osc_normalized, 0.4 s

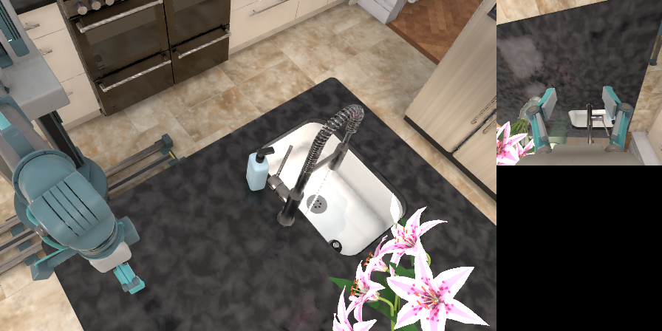R 890 119 378, 10 7 -99, -99 11 -9, 78. Camera 1132 140 1052, -36 36 -86, 60 79 8

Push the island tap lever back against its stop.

[-0.111, 0.557, -0.062, -0.072, -0.088, 0.374, 0.80]
